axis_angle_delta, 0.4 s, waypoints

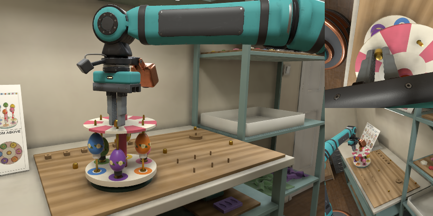R 329 564 195, 0 1 -100, 65 76 1, 15. Base. Camera -261 583 318, 96 -22 -16, -22 -98 1

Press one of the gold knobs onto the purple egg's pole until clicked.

position: 0.0 0.1 -0.2; rotation: -0.95 0.31 0.00 0.2; gripper: 0.0
base: 0.0 0.0 0.0
